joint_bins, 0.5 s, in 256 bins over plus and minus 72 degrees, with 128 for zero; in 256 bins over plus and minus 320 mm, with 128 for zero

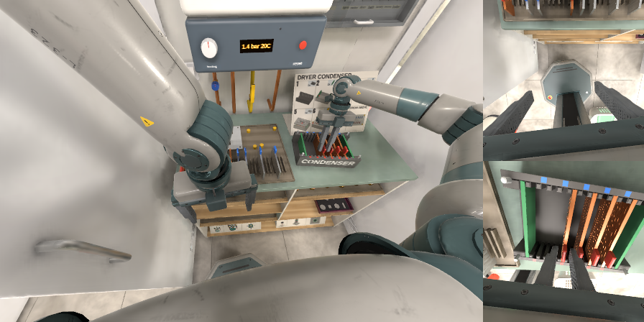R joints 76 66 -86 90 -85 94 -140, 521 -492 84, -27 8 -96, -28 -96 0, 24. L joints 147 -5 -122 142 -61 29 -68, 280 -3 233, 0 0 -100, 0 -100 0, 128. Torso joints 757. Camera 127 -20 634, 59 -13 -80, -22 -97 0

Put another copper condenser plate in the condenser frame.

138 126 128 142 132 133 144 48 128 129 128 128 128 129 127 255 127
